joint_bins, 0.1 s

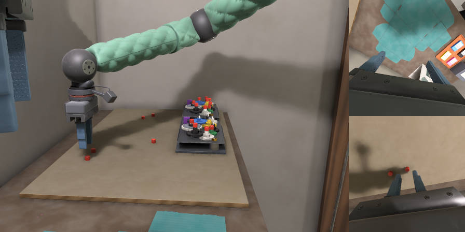R joints 25 67 -43 103 65 -79 53, 650 -532 864, 0 0 -100, 42 91 0, 31. L joints 79 28 -85 103 80 -92 74, 739 -13 1094, 0 0 -100, 0 100 0, 110. Torso joints 836. Base. Camera 693 296 1153, -33 -91 -26, -94 34 0

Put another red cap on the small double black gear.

127 126 127 126 126 130 128 71 128 128 128 128 128 128 128 255 128 128 128 128
